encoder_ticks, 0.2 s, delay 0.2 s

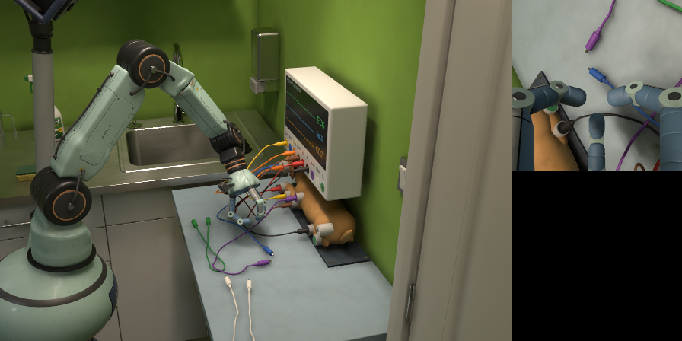R joints -21 27 110 -54 52 -45, 473 26 81, 20 -57 -80, -21 77 -60, 26, tips 0 -21 133, 18 10 133, -18 10 132. Torso joints 282. Camera 130 -1302 887, 23 88 -43, 97 -25 -1
1809,2353,3296,1436,2644,1538,26,0,-21,133,18,10,133,-18,10,132,282

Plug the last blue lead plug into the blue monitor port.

1809,2400,3280,1434,2644,1541,26,0,-21,133,18,10,133,-18,11,132,282
